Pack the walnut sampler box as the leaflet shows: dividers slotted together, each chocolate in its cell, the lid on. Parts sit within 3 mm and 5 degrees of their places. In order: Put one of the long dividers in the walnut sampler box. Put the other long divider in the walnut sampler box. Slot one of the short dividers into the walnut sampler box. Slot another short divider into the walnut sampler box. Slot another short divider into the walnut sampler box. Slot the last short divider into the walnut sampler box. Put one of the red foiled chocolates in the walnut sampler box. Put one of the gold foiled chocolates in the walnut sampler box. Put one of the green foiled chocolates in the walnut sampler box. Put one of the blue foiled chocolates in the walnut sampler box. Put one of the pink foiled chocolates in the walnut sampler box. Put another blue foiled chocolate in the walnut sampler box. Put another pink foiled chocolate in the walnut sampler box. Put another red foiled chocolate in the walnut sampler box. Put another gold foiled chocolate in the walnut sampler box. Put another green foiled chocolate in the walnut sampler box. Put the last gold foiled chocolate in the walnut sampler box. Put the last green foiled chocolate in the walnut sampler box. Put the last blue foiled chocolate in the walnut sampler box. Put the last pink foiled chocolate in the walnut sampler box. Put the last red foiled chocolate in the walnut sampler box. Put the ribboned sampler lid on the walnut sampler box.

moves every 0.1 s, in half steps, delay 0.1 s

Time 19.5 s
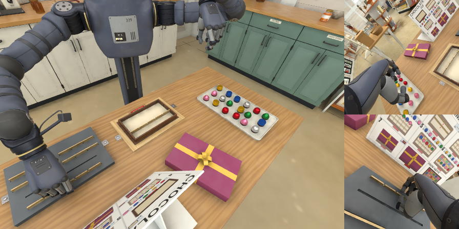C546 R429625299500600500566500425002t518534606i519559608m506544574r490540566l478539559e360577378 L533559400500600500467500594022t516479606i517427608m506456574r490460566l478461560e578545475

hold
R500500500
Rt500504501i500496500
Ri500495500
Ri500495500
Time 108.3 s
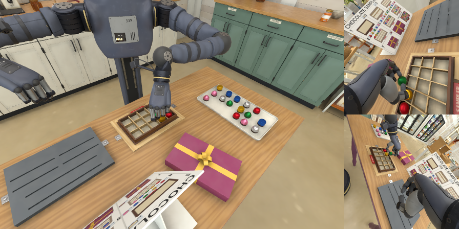C546 R408581344500600500598500481000t517535607i518558608m507543574r490540566l479539560e330559396 L489614362500600500507500600013t517474607i518435609m507456566r490458559l478460553e557570434

hold
hold
hold
hold
L500510502
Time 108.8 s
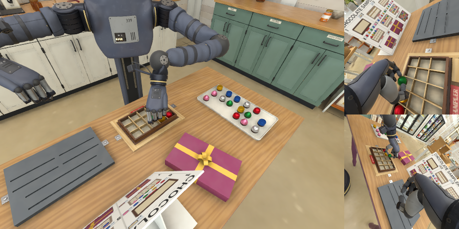C546 R408581344500600500598500481000t517535607i518558608m507543574r490540566l479539560e330559396 L488617362500600500507500600013t517474607i518435609m507456566r490458559l478460553e556571433

L502520502e500504502
L502524502e500504502
L502524500
L500524500
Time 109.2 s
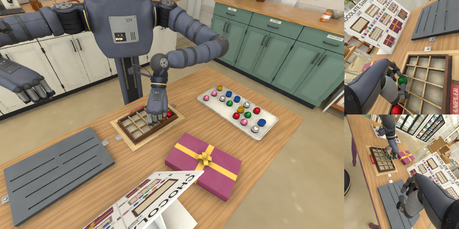C546 R408581344500600500598500481000t517535607i518558608m507543574r490540566l479539560e330559396 L488620362500600500507500600013t517474607i518435609m507456566r490458559l478460553e556572433

L500520500500498500500t499498499i501504498
Lt500499499i500501499
L500504500t500501500i500499500
Lt500503500i500498500
